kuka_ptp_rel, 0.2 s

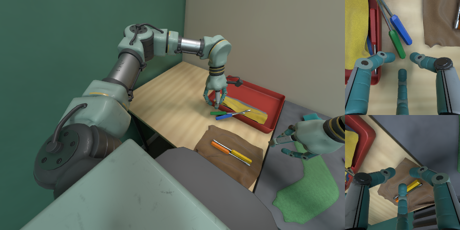R joints 98 42 -89 118 -118 96 38, 466 -130 99, 16 19 -97, -97 -15 -19, 31, tips 0 -24 147, 20 11 147, -20 12 147. L joints 102 37 -105 90 -91 85 -123, 532 145 77, -6 -29 -95, -82 -53 21, 32, tips 0 24 146, 20 -12 147, -21 -12 146. Torso joints 250. Base. Camera 85 49 481, 49 41 -77, 64 -77 0

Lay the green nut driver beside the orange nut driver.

R: GRIP(31.0)
L: PTP_REL {A1 -0.72, A2 -1.22, A3 -0.32, A4 -3.79, A5 0.95, A6 1.48, A7 -9.63}
L: GRIP(31.8)
